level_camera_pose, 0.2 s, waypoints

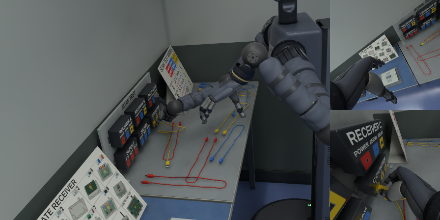R -170 890 1743, -64 74 20, 32 2 95, 2, tips 17 35 125, 16 58 125, 7 45 62, -10 43 56, -22 42 51. L 102 560 1078, 0 100 0, 99 0 -13, 96, tips 15 12 123, 21 -106 124, 4 -106 125, -13 -107 122, -28 -104 102. Base. Camera 953, -6 43 90, 99 15 0
R457723686436574520532502595002t500500500i500500500m500500500r500500500l500500500 L526640519500600500599500487096t500500500i500500500m500500500r500500500l500500500 B500500500

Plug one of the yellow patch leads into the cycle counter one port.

R458723686436574520532502595000t503516494i503484494m500499501l501499501
